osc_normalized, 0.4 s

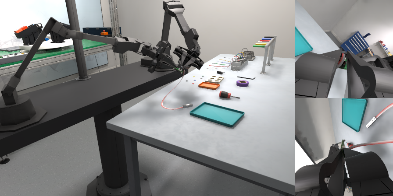R 426 96 172, 80 37 -47, -39 -27 -88, 2. L 456 111 178, 28 -94 -19, -78 -34 53, 11. Camera 969 -662 413, -64 67 -38, 74 67 -5

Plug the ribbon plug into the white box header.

[0.008, 0.003, -0.003, 0.004, -0.017, -0.003, 1.00, 0.005, 0.001, -0.010, -0.014, 0.017, 0.008, 0.81]
